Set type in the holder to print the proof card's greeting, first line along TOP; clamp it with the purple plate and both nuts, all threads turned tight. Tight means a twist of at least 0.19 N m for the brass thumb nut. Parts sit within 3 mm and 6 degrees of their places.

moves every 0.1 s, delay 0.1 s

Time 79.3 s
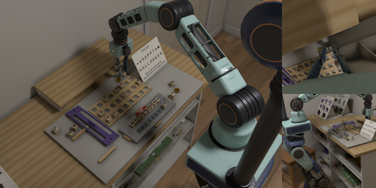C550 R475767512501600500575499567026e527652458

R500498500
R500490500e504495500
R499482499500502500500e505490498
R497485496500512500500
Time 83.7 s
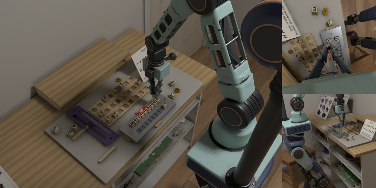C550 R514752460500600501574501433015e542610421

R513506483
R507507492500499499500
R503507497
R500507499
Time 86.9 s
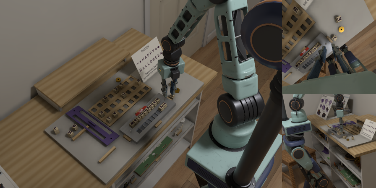C550 R528757467500600500590500544024e555610431

R510503515500463500500e515506514
R509505512500468500500e512506513
R506507509501476500500e508506512
R504508505501486500500
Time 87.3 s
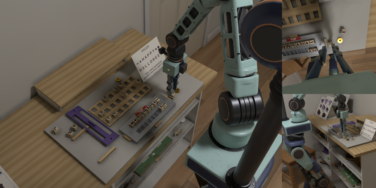C550 R533758473500600499555500584024e562613438

R502507503500493500500
R500507501
R500505500
R500502500
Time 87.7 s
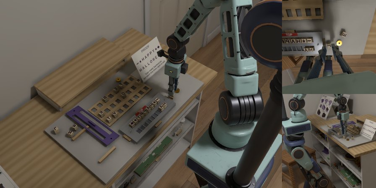C550 R533762474500600499546501589024e563615442

hold
hold
hold
R500507500
R501513500
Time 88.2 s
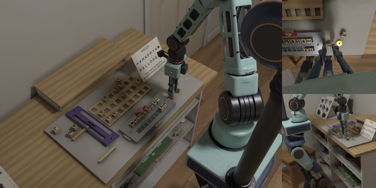C550 R533762474500600500546500589024e563615442

R500513500
R500509500501500499484
hold
hold
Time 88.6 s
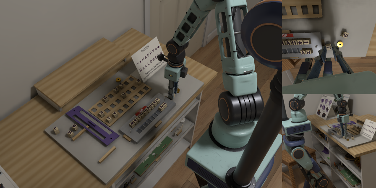C550 R534767474501600500546500589022e560618445

hold
R500500500
hold
R500498500
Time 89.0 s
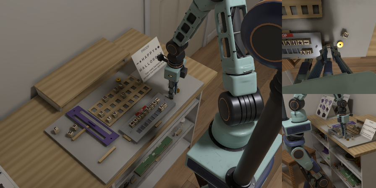C550 R533767474501600500547499589015e559618445

R500488500
R500478499500502500500
R496471495500510501500
R493470490499520500500
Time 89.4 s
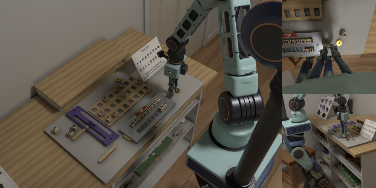C550 R533760473501600501550499587015e561615441

R489478484499532500500
R485488481499540500500
R484496479500544500500
R484499479500545500500
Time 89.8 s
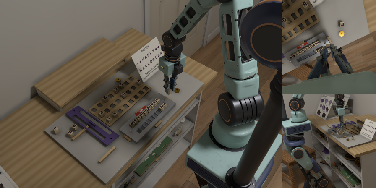C550 R528752466501600500586499552015e559609430

R485500479500545500500
R485501479499544500500
R485501479500543501500
R486502480500542501500
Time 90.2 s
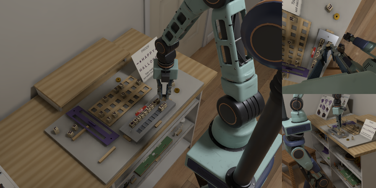C550 R521752457501600500599499486015e551607423

R488503482500537500500e490500491
R489504486499530500500e491502494
R493505491499520500500e491502497
R496506495500511500500e493502500
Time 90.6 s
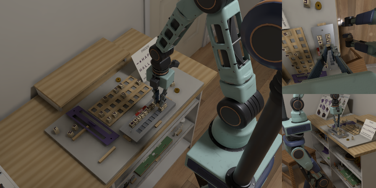C550 R516754450501600500580499440015e546607418

R499507498500505500500
R500506499
R500503500
R500501500
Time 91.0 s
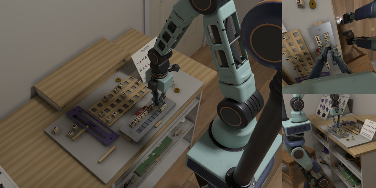C550 R515756449501600500575499434015e543609419

hold
hold
R500509500
R500518500
R500518501
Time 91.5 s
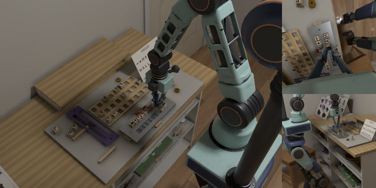C550 R516759449501600500576499435015e542610420

R500512501
R500509500
R500507500
R500504500
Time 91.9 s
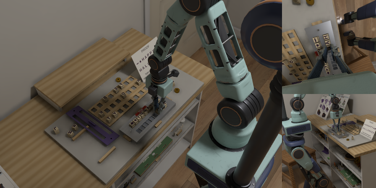C550 R515765449501600500576499435015e538613425

hold
hold
R500500500501500500510
R500500500500500500509
hold
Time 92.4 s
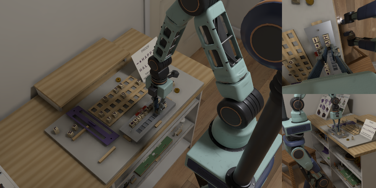C550 R516765449501600500576500435016e537614425

hold
R500496500
R500487499
R491481498
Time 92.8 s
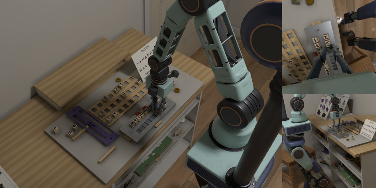C550 R515764449501600500576499435024e538613425

R476480495500502500500
R460486492500503500500
R448493489500503500500
R442499488500504500500
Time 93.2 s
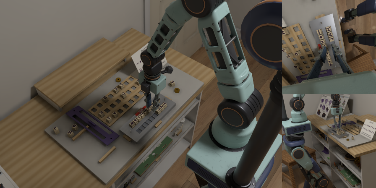C550 R506757447501600500574500433024e538610418

R440501488500504501500
R441500488500504501500
R440500488500504501500
R441500488500504501500
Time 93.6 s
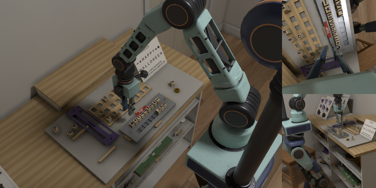C550 R480756442501600500570500428024e525616414

R441500488500503501500e472521497
R441500488500503501500
R441500489500504501500
R441500488500504501500
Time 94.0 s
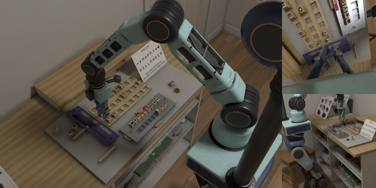C550 R454756438501600500566500425024e512626411

R440500488500504501500
R441500489500504501500
R440500489500504501500
R445502489500503501500
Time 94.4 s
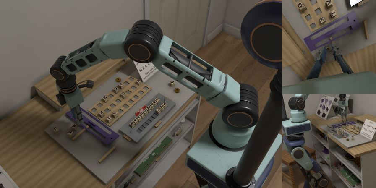C550 R428756432502600500561499421024e498641408

R453505491500502502500
R467507495500502502500
R481508497
R491509499
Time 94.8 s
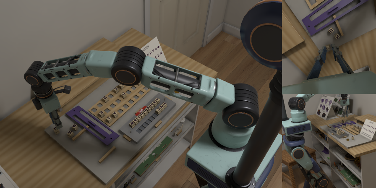C550 R409758429502600500557499418024e489662407

R496508500
R499505501
hold
R500500500
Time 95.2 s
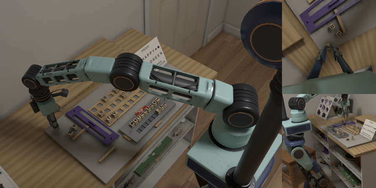C550 R406762428501600500557500418024e487667407

hold
hold
R500507502500501500500
R500513503501502500500
R500514502
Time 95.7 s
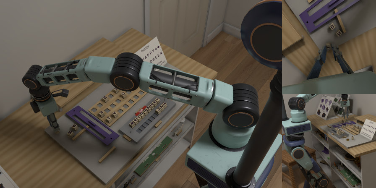C550 R406763428500600500557500418024e487667407

R500509500500500500484
R500504500
hold
hold
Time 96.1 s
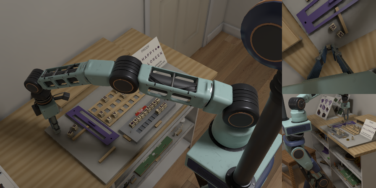C550 R406767429501600501556500417016e487670407

hold
hold
R500498500
R500488500
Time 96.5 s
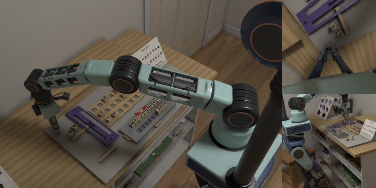C550 R406767429501600501556500417015e487670407

R501477500500499500500
R509468501500491500500
R521467503500481500500
R535476506500468500500
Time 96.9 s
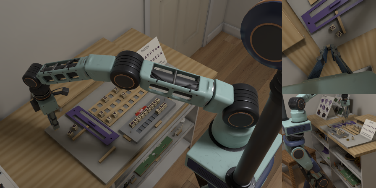C550 R408759429500600501561500420015e489662407

R547490508500458499500
R552498509500453499500e531456517
R553499509500452499500e532462520
R552500508500452499500e531468519
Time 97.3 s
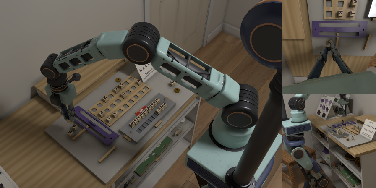C550 R426752432499600501595501468015e501639411

R552501508500452498500e531472518
R553501508500452498500e532476518
R552500508500452499500e533478518
R553500509500451499500e534480517
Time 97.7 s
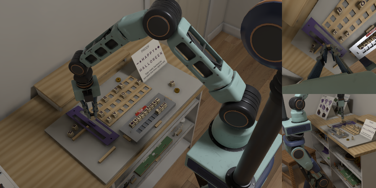C550 R449752436500600501592500538015e515626419

R552500509500452499500e533483516
R551501509500452499500e534485515
R551500509500452499500e534486514
R551500509501452498500e535488512
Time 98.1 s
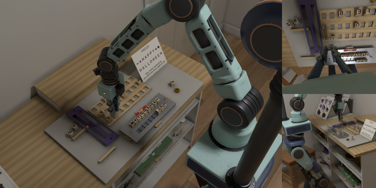C550 R472752439499600501542499591015e531618426

R552500509501452499500e536489510
R552500508500452499500
R550500508500453499500
R544502508500459498500
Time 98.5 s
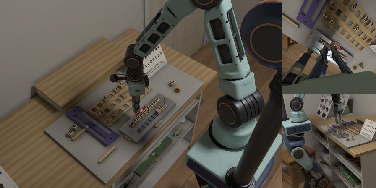C550 R495752443499600501471499596015e547612430

R535504506500467499500
R524507504500477499500
R514507502500487499500
R505507501500494499500
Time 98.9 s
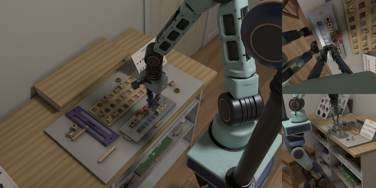C550 R510754445500600501428499570015e557610432

R501507500
R500504500
hold
hold
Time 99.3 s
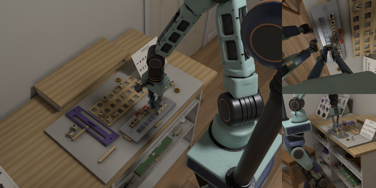C550 R512756446501600501424500566015e556612434

R500510499
R500519499
R500518499
R500512499500500500500
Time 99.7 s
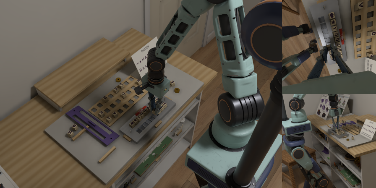C550 R512761445501600501425500566015e553614436

R500508500
R500507500
hold
R500501500
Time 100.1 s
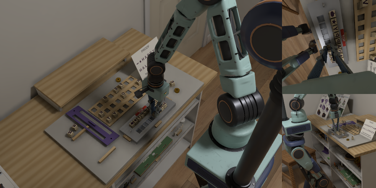C550 R512765445501600501424500566015e550616438

hold
hold
R500501500500500500510
R500501500500500500509
hold
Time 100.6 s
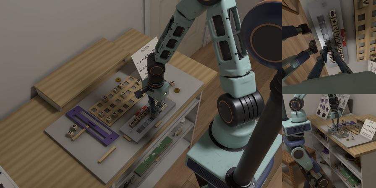C550 R512765445501600501425500566017e550616438

hold
R500495500
R500487500
R495481504
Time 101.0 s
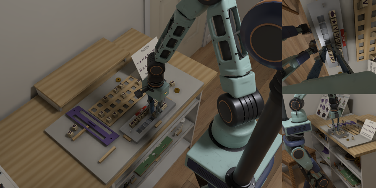C550 R512764445501600501425500566024e550616438

R486481512
R475486521
R466494528
R460498532
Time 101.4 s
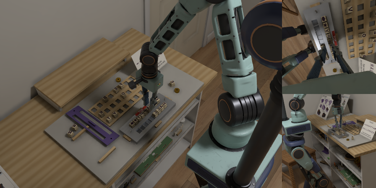C550 R504757452501600501425500566024e554615438

R459500534
R460500533
R462501532
R467503528500501501500
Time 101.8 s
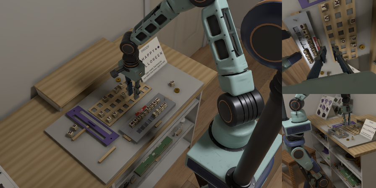C550 R486756467501600500425501566024e547624447

R473506522e488521515
R481508515501500501500
R490508508
R497508504
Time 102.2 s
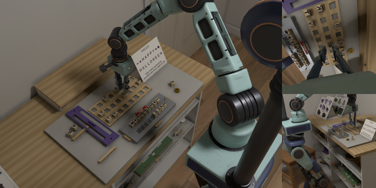C550 R476759475501600500425501566024e541634454

R500507501
R500505500
hold
hold
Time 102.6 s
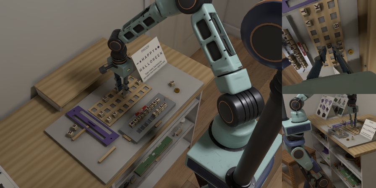C550 R476762476501600500425500566024e540635455

hold
R500507500500499500500
R500514500500498500500
R500514500
R500509500500499500484
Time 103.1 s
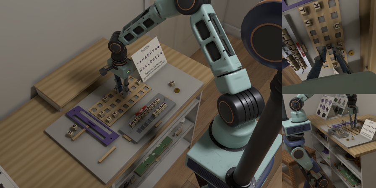C550 R476765476501600500424500565024e539637456

hold
hold
hold
hold
